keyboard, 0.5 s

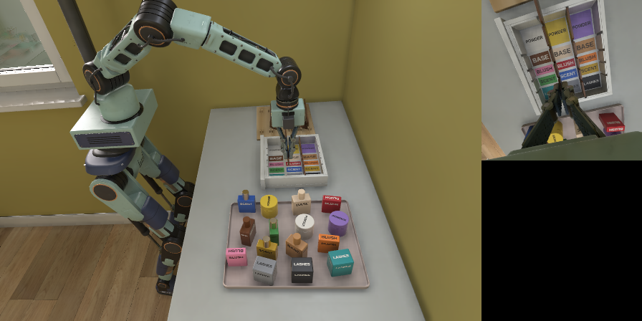R 89 672 803, 1 100 0, 100 -1 -4, 3. Base. Camera 1589, -6 65 76, 100 10 0

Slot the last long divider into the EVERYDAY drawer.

> a9 f2 s27 x3
